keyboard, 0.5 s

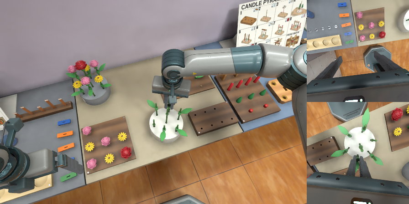R 50 670 352, 0 100 0, -98 0 19, 13. L -295 548 61, 0 100 0, 96 0 29, 128. Base. Camera 793, -2 88 48, 100 2 0

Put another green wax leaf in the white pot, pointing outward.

R> f11 x4
